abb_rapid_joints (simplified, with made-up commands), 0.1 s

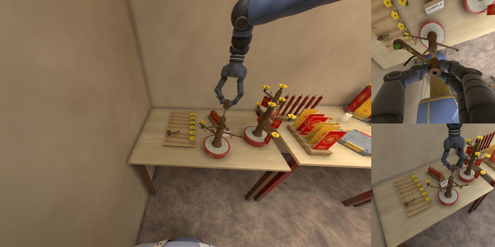R joints 137 28 -133 103 -67 50 -90, 694 -178 390, -26 7 -96, -40 -92 4, 20, tips 0 -21 176, 15 21 177, -15 21 178. Torso joints 556. Base. Head 3 41. Camera 141 0 720, 75 4 -66, 5 -100 0
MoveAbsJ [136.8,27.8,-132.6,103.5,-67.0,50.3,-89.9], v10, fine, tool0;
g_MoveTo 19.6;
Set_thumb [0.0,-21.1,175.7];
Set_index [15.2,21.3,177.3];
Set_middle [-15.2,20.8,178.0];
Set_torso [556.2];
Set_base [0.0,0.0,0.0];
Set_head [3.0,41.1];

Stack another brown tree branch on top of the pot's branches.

MoveAbsJ [136.8,27.8,-132.7,103.5,-67.0,50.4,-89.9], v10, fine, tool0;
g_MoveTo 4.7;
Set_thumb [0.0,-8.4,171.1];
Set_index [15.2,12.2,174.3];
Set_middle [-15.2,9.8,174.0];
